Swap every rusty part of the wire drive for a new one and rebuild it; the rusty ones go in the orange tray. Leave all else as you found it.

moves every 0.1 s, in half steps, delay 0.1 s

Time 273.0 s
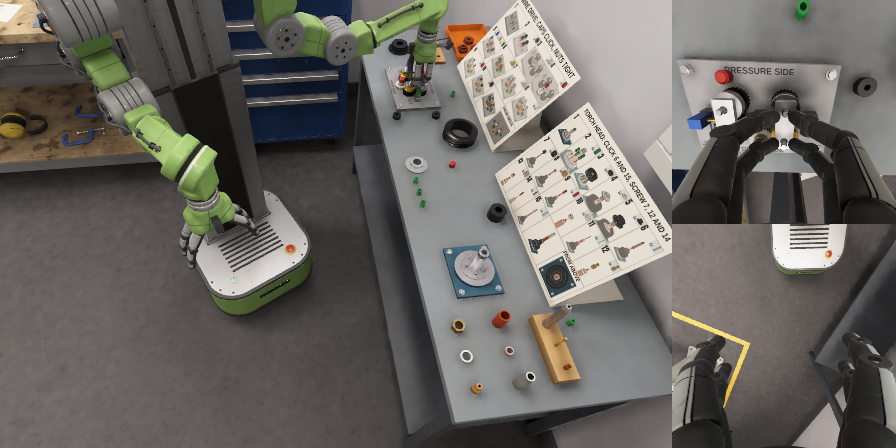C556 R444697369500600500583500556126t518426647i518574647m482574647r482426647e397656425 L573724542500600500513500401008t518512646i518488645m482487646r482513646e505669508

Lt500507502i500493502m500494501r500505501
L497498500t500504501i500495501m500494501r500506501
L497486500m500497501
L497468500t500502500i500497500m500497500r500504500
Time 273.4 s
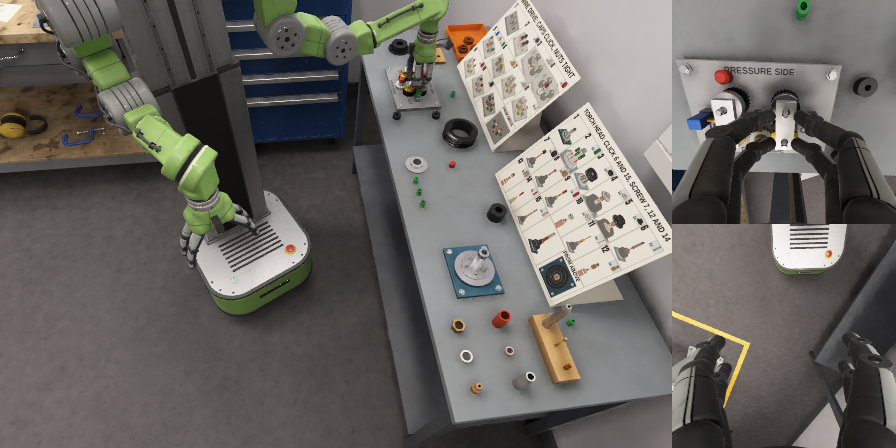C556 R444697369500600500583500556126t518426647i518574647m482574647r482426647e397656425 L573724542500600500513500401020t518518647i518482647m482482646r482518647e505669508

L497450503500508500500t500502500
L500442506500520500500t500502500
L506452513500544500500
L510470518500564500500
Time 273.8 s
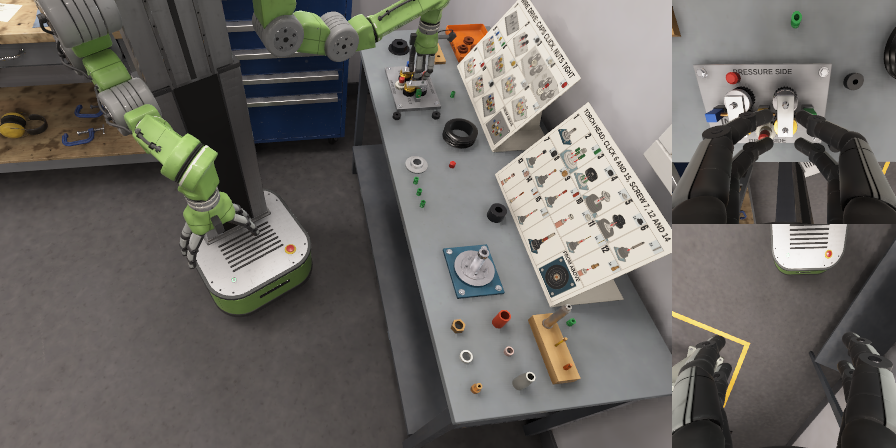C556 R444697369500600500583500556126t518426647i518574647m482574647r482426647e397656425 L574714543500600501503501400025t518520647i518479647m482480646r482521647e506665509

L512484519499574501500
L513490518500576500500
L513496518500576500500
Re500500500 L512496519500576500500e518510514
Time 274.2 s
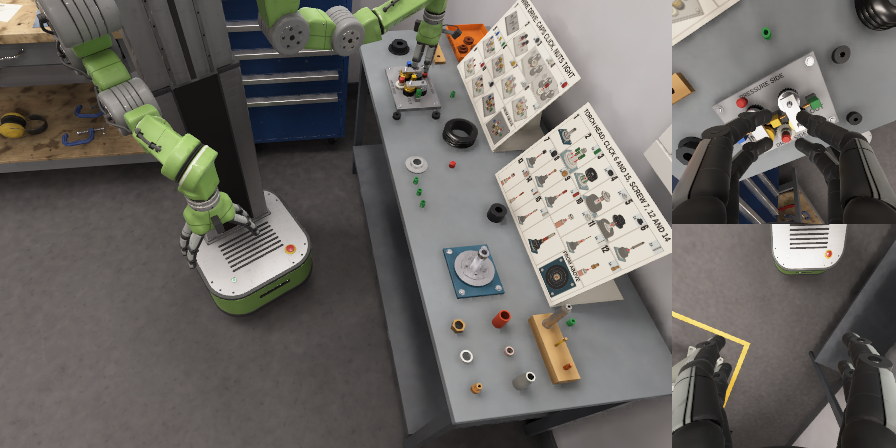C556 R444697369500600500583500556126t518426647i518574647m482574647r482426647e397656425 L576711546500600500457500410026t518521647i518479647m482479646r482521647e509664512

L510496518500576500500
L510498518499576499500
L512498519499576499500
L510498520501578499500
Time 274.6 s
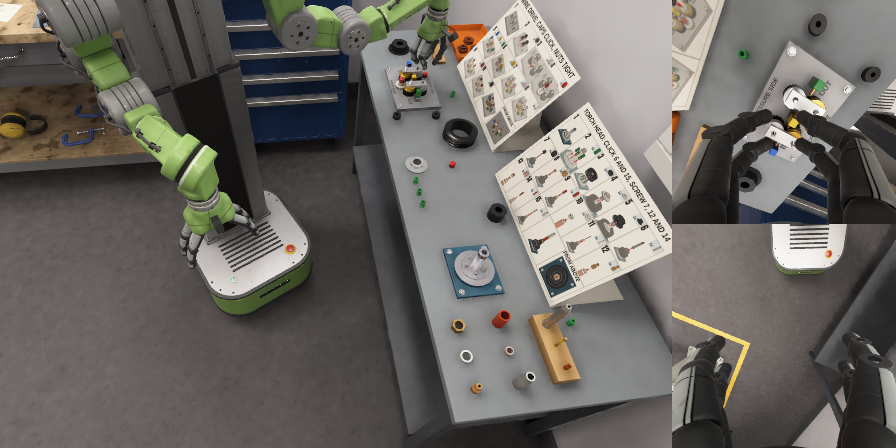C556 R444697369500600500583500556126t518426647i518574647m482574647r482426647e397656425 L579711550500600500416500447026t518521647i518479647m482479646r482521647e513665515

L512498519501578499500
L512498519500576500500
L512498519500576500500
L510498518500576500500
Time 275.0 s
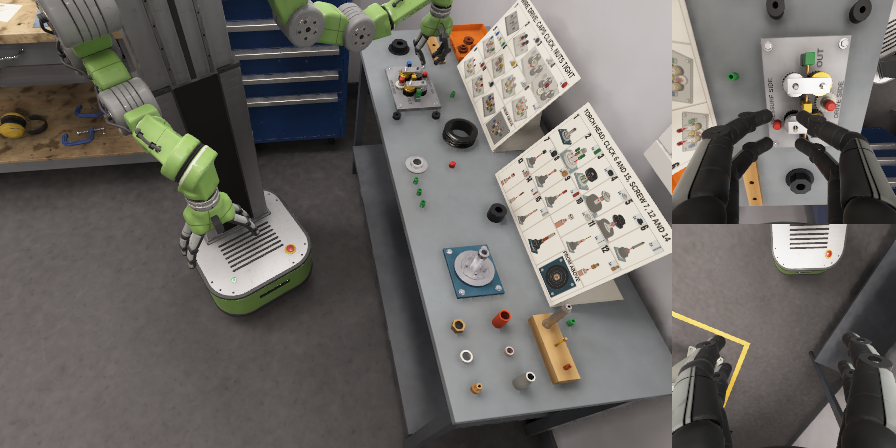C556 R444697369500600500583500556126t518426647i518574647m482574647r482426647e397656425 L582711554500600500400500500026t518521647i518479647m482479646r482521647e517664518

L510498518501576499500
L512496519500576497500
L512498519499576499500
L512500519500576500500
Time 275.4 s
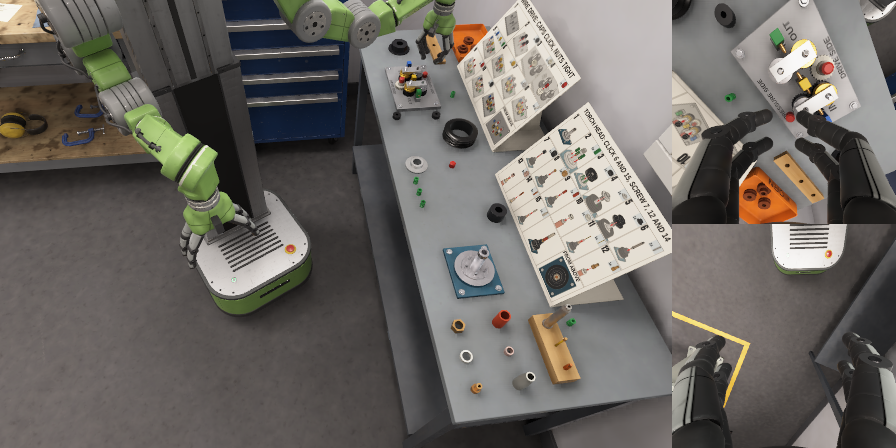C556 R444697369500600500583500556126t518426647i518574647m482574647r482426647e397656425 L585711558500600500416500554026t518521647i518479647m482479646r482521647e520663520

L512504519501578499500
L510508518501576499500
L510518518501572499500
L509530516501564499500
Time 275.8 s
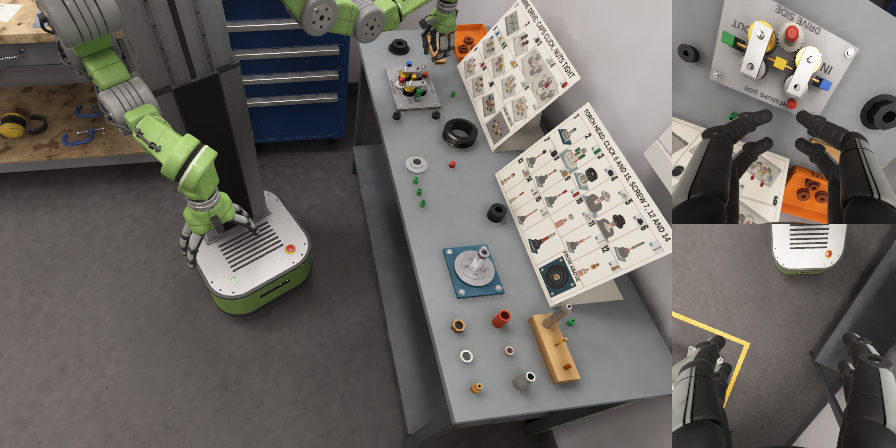C556 R444697369500600500583500556126t518426647i518574647m482574647r482426647e397656425 L588713562500600500457500590026t518521647i518479647m482479646r482521647e523661523

L504542510501542499500
L500548503
L497540500500504500500
L499524499
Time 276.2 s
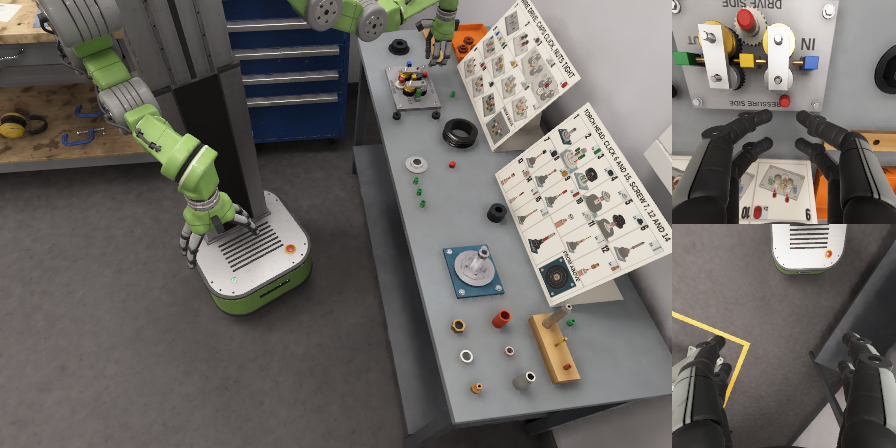C556 R444697369500600500583500556126t518426647i518574647m482574647r482426647e397656425 L590721564500600500487500599026t518521647i518479647m482479646r482521647e524662524

L497512500
hold
hold
hold
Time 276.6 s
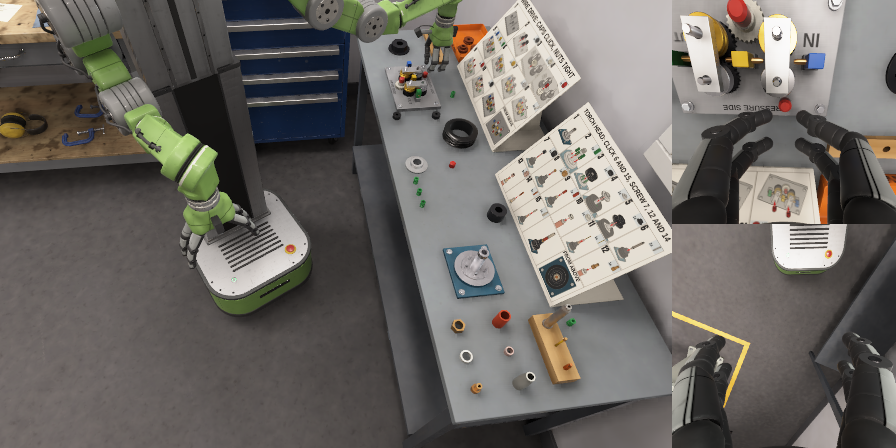C556 R444697369500600500583500556126t518426647i518574647m482574647r482426647e397656425 L590725564500600500488500599026t518521647i518479647m482479646r482521647e524662524

L494510500500500497500
L492522500
L492530500
L496528501
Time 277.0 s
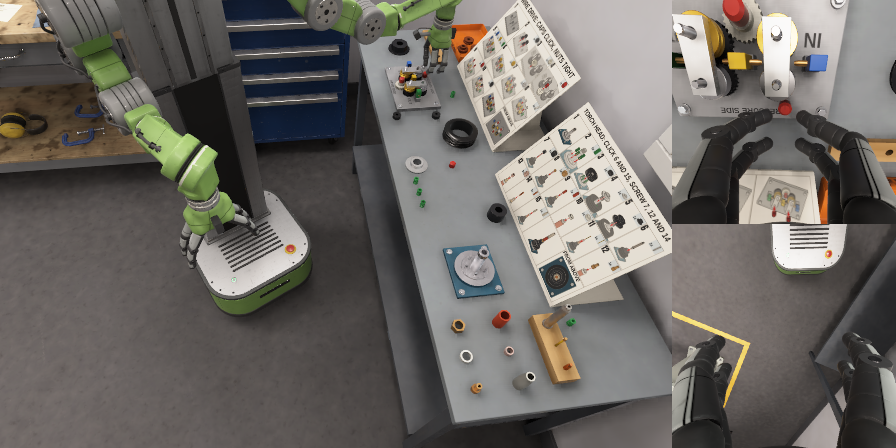C556 R444697369500600500583500556126t518426647i518574647m482574647r482426647e397656425 L589728564501600500488500599026t518521647i518479647m482479646r482521647e523663524

L497524500
L497516500
hold
hold
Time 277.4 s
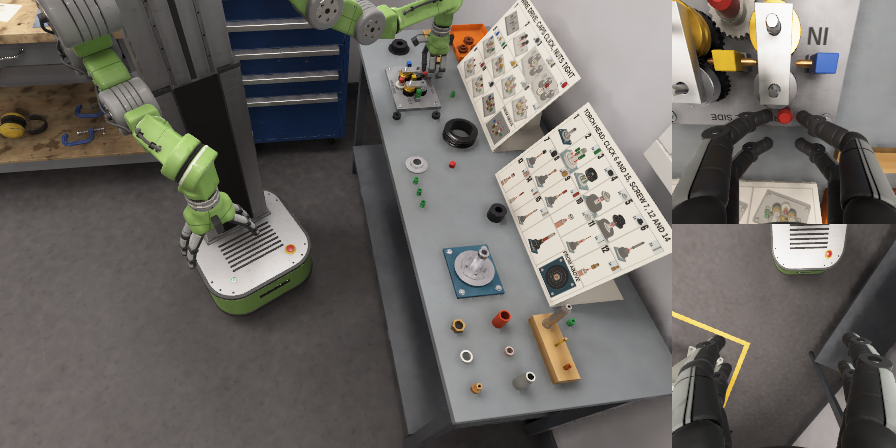C556 R444697369500600500583500556126t518426647i518574647m482574647r482426647e397656425 L589733564501600500488500599026t518521647i518479647m482479646r482521647e523664524

hold
Lt500497500i500503500m500502500r500497500
Lt500492500i500509500m500508500r500492500
L499500501t500499500i500502500m500502500r500498500
